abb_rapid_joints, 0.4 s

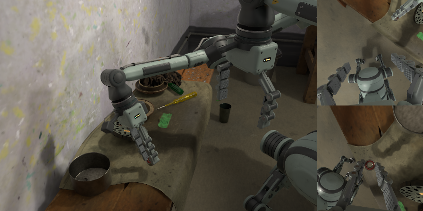R joints 59 24 -34 43 62 -105 -2, 651 -258 58, -22 33 -92, 12 -93 -36, 33. L joints 95 10 -83 87 94 -98 78, 515 -71 268, 0 0 -100, 0 -100 0, 116. Torso joints 125. Camera 916 304 614, -40 -75 -53, -88 48 -2
T_ROB_R: MoveAbsJ [58.8,23.8,-34.3,43.1,61.6,-104.6,-2.4], vmax, fine, tool0;
T_ROB_R: g_MoveTo 33.5;
T_ROB_L: MoveAbsJ [94.6,9.5,-82.8,86.9,94.1,-98.2,78.0], vmax, fine, tool0;
T_ROB_L: g_MoveTo 116.0;
Set_torso [125.0];

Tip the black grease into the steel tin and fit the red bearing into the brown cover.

T_ROB_R: MoveAbsJ [58.8,23.7,-34.3,43.2,61.6,-104.6,-2.0], vmax, fine, tool0;
T_ROB_R: g_MoveTo 0.0;
